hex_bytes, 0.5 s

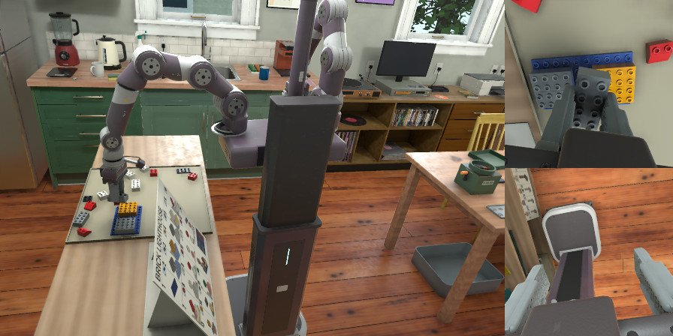R 238 563 1558, 0 100 0, 96 0 28, 94. L -416 754 1057, -1 100 0, 8 0 100, 30. Base. Camera 866, 4 50 87, 100 -8 0

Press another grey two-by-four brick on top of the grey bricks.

7FB8007FF80080080000066C65F9457F2812503FFF800800800
